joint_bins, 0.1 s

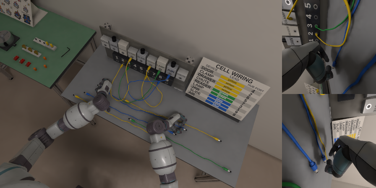R joints 60 35 -43 99 -15 -90 16, 793 -358 32, 5 -79 -62, 100 1 7, 6, tips 24 39 133, 26 77 135, 9 54 93. L joints 54 26 -34 101 -21 -84 4, 802 304 32, 16 77 -61, -99 15 -6, 6, tips 24 -39 133, 26 -77 135, 8 -54 93. Torso joints 442. Base. Camera 365 -266 1279, 37 20 -91, 46 -89 0

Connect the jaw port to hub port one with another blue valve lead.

127 129 128 127 128 130 129 12 128 128 128 128 128 128 128 128 128 127 128 128 127 128 130 129 13 128 128 128 128 128 128 128 128 128 128 128 128 128
